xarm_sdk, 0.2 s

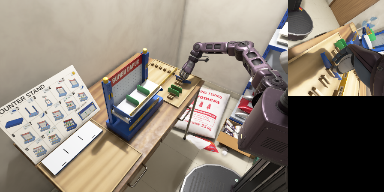R 462 -431 60, 23 -4 -97, 3 100 -4, 14, tips 13 26 105, 18 52 105, 4 52 105, -11 53 103, -23 55 92. Base. Camera 291 555 873, 30 -63 -72, -90 -44 0
arm.set_servo_cartesian([461.8, -430.7, 59.8, -177.9, 13.5, 178.6])
arm.set_gripper_position(150)
arm.move_thumb(12.8, 25.6, 105.0)
arm.move_index(17.6, 52.4, 105.5)
arm.move_middle(3.8, 52.3, 104.9)
arm.move_ring(-10.8, 52.9, 102.6)
arm.move_little(-23.4, 54.9, 92.0)
base.move(0.0, 0.0, 0.0)

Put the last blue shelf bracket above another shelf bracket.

arm.set_servo_cartesian([462.7, -430.7, 47.0, -177.6, 13.6, 178.4])
arm.move_thumb(12.8, 25.5, 105.0)
arm.move_middle(3.9, 51.7, 104.7)
arm.move_ring(-10.8, 52.8, 102.6)
arm.move_little(-23.0, 55.1, 92.0)
base.move(0.0, 0.1, 0.0)
